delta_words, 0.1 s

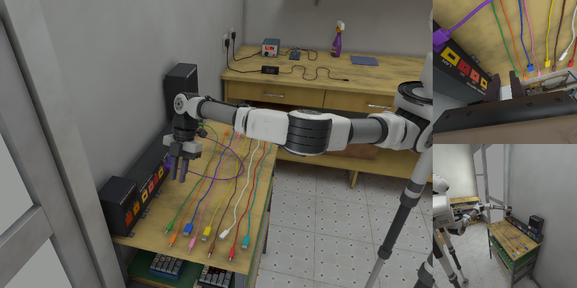R -127 622 747, -18 92 -34, 89 0 -45, 21. Base. Camera 721, -1 56 83, 100 2 0

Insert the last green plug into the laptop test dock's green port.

R left 9 down 5 near 58 ccw 5 B500500500
